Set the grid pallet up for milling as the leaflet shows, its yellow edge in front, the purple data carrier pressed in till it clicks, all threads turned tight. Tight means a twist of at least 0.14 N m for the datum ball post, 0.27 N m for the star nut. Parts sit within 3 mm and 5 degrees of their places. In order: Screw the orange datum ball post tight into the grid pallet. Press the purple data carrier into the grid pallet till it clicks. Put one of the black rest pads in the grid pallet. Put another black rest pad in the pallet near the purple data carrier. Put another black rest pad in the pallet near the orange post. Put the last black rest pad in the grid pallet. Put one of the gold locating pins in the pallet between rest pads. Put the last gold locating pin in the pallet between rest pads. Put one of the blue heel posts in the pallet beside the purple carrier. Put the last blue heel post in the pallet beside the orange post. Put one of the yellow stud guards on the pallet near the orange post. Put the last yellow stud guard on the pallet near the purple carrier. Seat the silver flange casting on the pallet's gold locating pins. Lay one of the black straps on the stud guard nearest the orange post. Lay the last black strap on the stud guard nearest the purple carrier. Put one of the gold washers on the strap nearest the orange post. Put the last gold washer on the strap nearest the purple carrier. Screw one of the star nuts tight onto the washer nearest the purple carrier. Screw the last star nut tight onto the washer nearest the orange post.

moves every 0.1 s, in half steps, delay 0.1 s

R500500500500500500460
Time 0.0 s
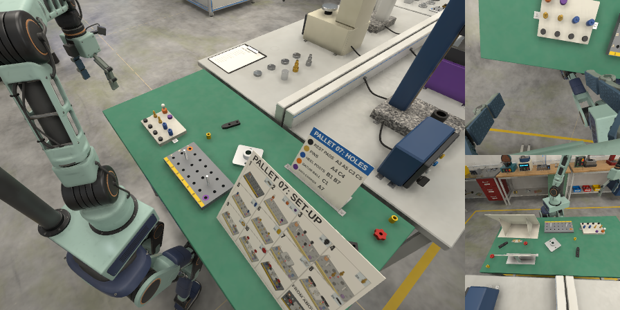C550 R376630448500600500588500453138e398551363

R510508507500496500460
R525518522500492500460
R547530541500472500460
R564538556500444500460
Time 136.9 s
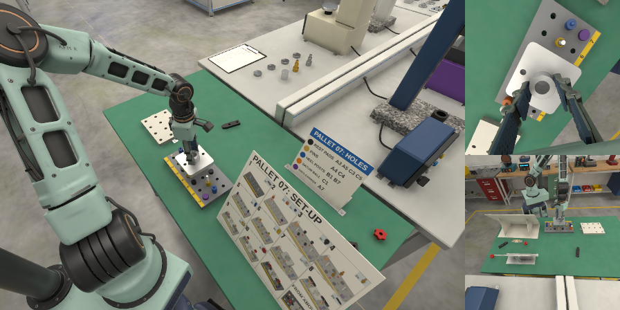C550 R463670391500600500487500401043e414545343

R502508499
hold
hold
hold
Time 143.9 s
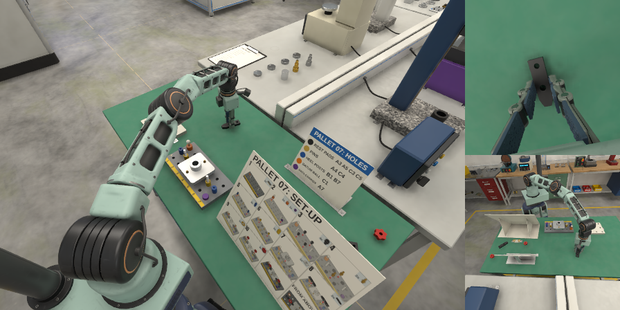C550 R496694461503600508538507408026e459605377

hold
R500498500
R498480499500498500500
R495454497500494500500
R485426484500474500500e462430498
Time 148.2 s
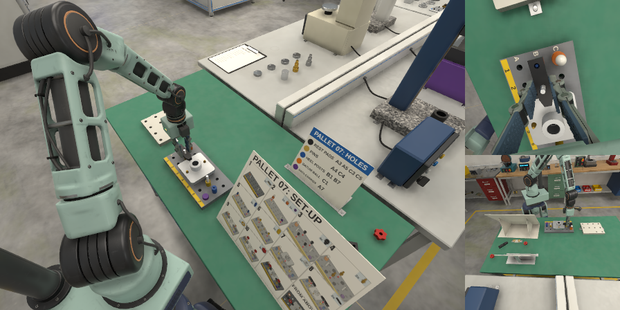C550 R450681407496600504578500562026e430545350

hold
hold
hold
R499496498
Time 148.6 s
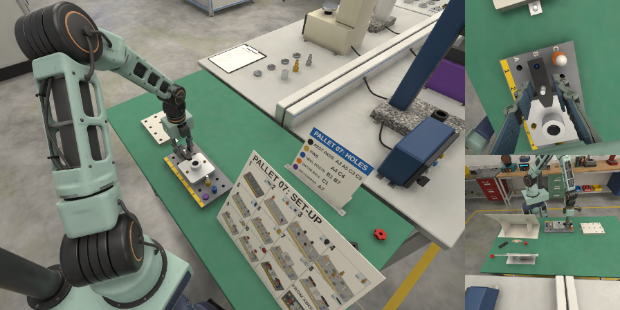C550 R450682407496600504578500562042e431546351

R500478500
R504454499
R519434493
R537426485
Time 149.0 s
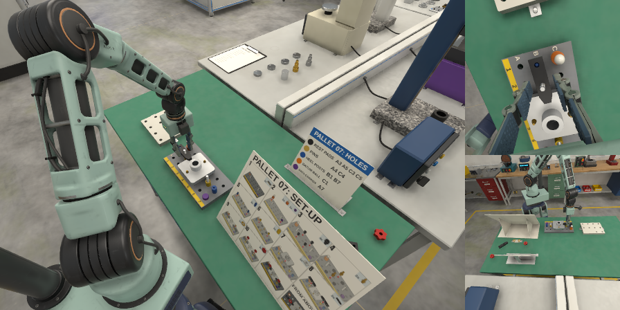C550 R451675407496600505578500562042e431541345

R564434477
R583450470e531476470
R594462465498506501500
R596466464498514501500
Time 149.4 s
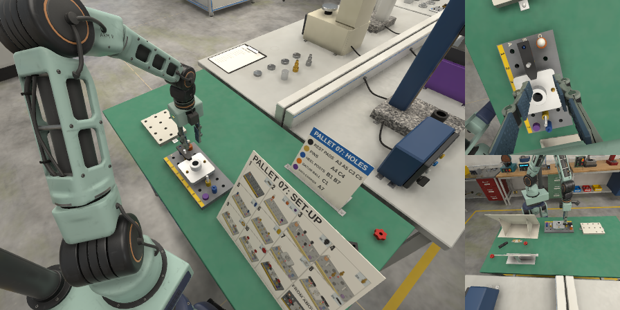C550 R466662402496600505579500562042e438535338

R595472462500532500500
R597476460499554498500
R598480457498574499500e513500501
R596484458498586501500e509504508
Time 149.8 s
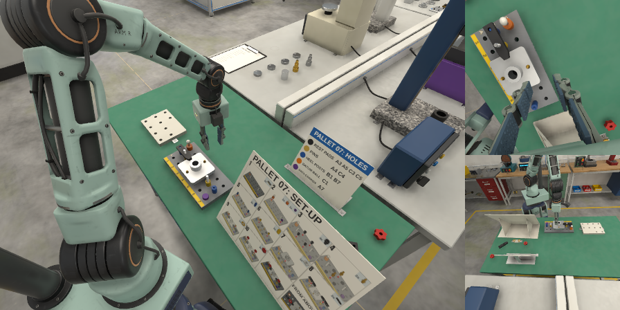C550 R487656393498600505594500535042e444533336

R599486455500592500500e512508513
R599488453499592498500
R598492451498592499500
R596496450498592501500
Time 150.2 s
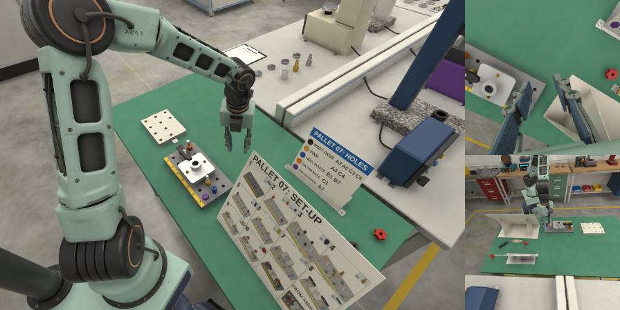C550 R509653384501600505595500467042e447535339

R595498446498592501500
R594500444498592501500e531536541
R592506442498592501500
R591510440499592502500
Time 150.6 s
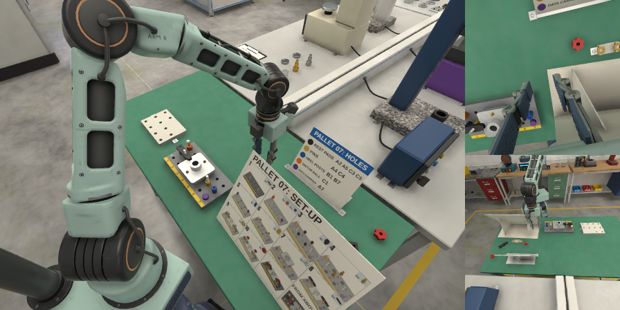C550 R529652372503600502552500414042e454543348

R590514437499588502500
R586518436498578501500
R581522435500558500500e567542514
R578526432501538502500e571540502
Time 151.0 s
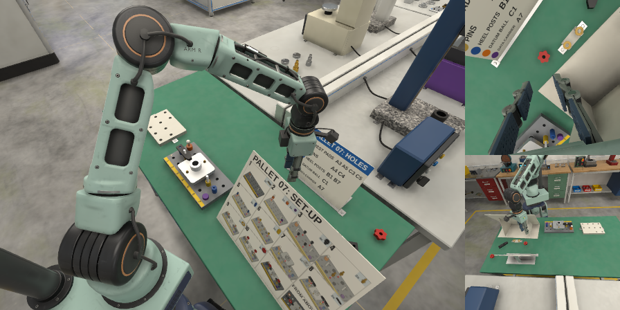C550 R549656359501600499491499400042e469552353

R576530430501518502500e577536492
R575536428e579534484
R569540430e575532478
R567544429e574536475
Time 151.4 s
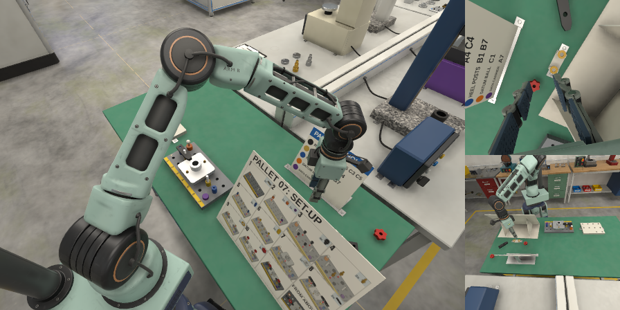C550 R565663343500600500479499402042e487561350

R563548430e571540473
R559554431e568542470
R555560432e566546469
R552566435e563550467
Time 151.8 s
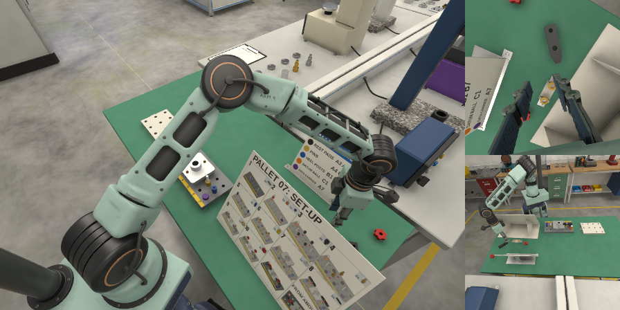C550 R579674328499600500480499402042e502570344

R539562449e549546474
R524554468
R510536485
R505522494
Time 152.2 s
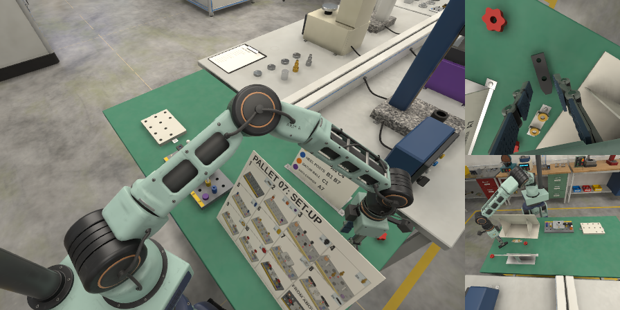C550 R587687319500600500480500402042e510579339

R500510500
hold
hold
hold
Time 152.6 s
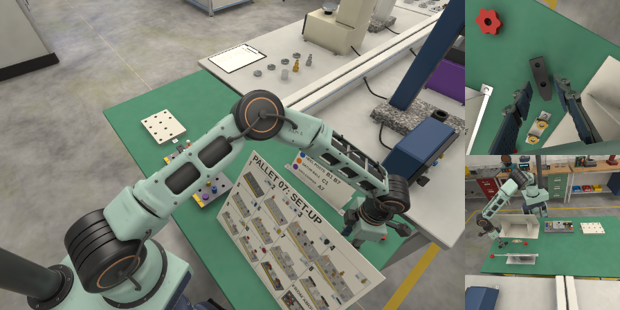C550 R587689319500600500480500402042e511579339

R500514500
R500528500500502500500
R500528500
R500518500
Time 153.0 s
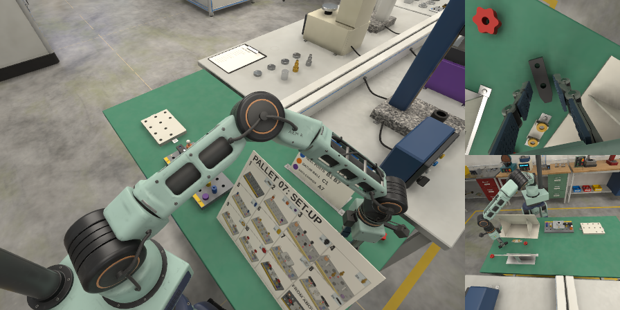C550 R587692319500600500479500402042e512581339

R500508500
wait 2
R500500500500500500460
R500500500500500500460
R500500500500500500460
hold
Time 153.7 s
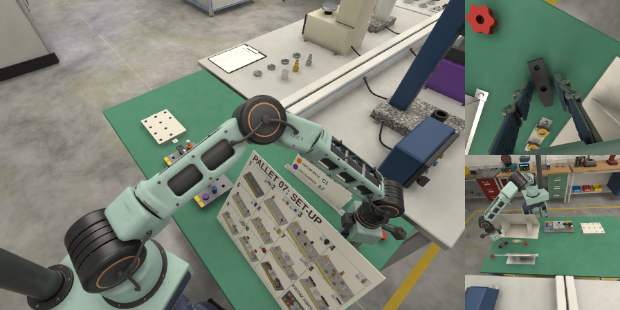C550 R587694319500600500479500402042e512582339

hold
R500500500500500500461
hold
hold
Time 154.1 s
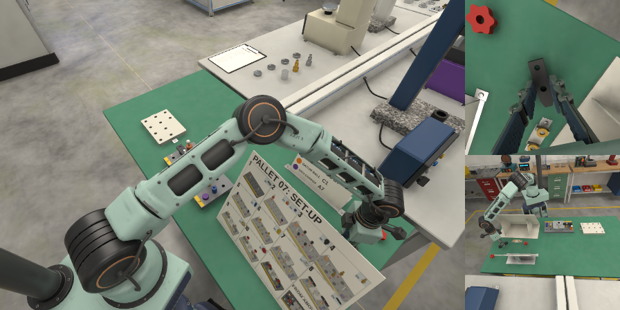C550 R587694319500600500479500402026e512582339

R500496500
R499478502
R491456507
R469440521500502500500
